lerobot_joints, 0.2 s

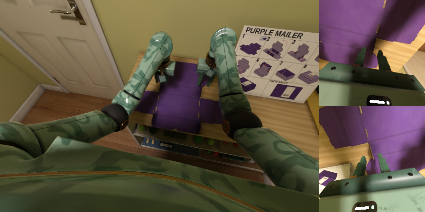R joints 50 -9 -12 65 63 -148 74, 551 -115 87, -7 0 -100, -3 100 1, 34. L joints 40 -7 -20 83 60 -144 81, 525 87 85, 10 -1 -99, -3 100 -1, 34. Torso joints 353. Base. Camera 125 13 570, 47 10 -88, 21 -98 0
{"right_j1.pos": 49.7, "right_j2.pos": -8.7, "right_j3.pos": -11.9, "right_j4.pos": 64.8, "right_j5.pos": 63.3, "right_j6.pos": -147.7, "right_j7.pos": 74.0, "right_grip.pos": 31, "left_j1.pos": 39.8, "left_j2.pos": -7.4, "left_j3.pos": -19.8, "left_j4.pos": 82.6, "left_j5.pos": 60.3, "left_j6.pos": -143.9, "left_j7.pos": 80.9, "left_grip.pos": 31, "t1.pos": 352.7, "forward.pos": 0.0, "left.pos": 0.0, "turn_left.pos": 0.0}

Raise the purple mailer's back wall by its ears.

{"right_j1.pos": 50.3, "right_j2.pos": -8.8, "right_j3.pos": -11.7, "right_j4.pos": 63.8, "right_j5.pos": 63.5, "right_j6.pos": -147.9, "right_j7.pos": 74.0, "right_grip.pos": 31, "left_j1.pos": 38.4, "left_j2.pos": -10.8, "left_j3.pos": -13.8, "left_j4.pos": 83.1, "left_j5.pos": 64.6, "left_j6.pos": -155.3, "left_j7.pos": 84.8, "left_grip.pos": 31, "t1.pos": 352.5, "forward.pos": 0.0, "left.pos": 0.1, "turn_left.pos": 0.0}
